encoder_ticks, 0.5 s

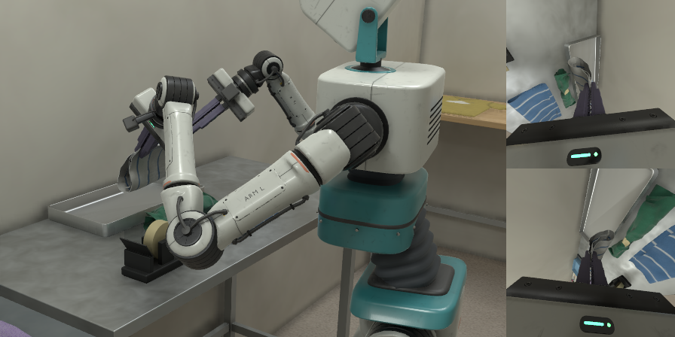R joints 43 30 -20 122 -127 91 128, 535 -112 1039, 61 49 -62, -72 1 -69, 4. L joints 47 30 -26 120 -126 87 128, 539 90 1039, 59 -51 -62, 72 -2 70, 3. Torso joints 335. Base. Camera -239 1411 1446, 35 -89 -28, -93 -37 3
2539,2384,1818,3439,600,3079,3500,4,2580,2395,1754,3412,619,3038,3510,3,335,0,0,2048

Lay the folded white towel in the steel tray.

2541,2382,1815,3439,597,3081,3502,2,2578,2397,1757,3413,622,3036,3508,1,335,11,-1,1930
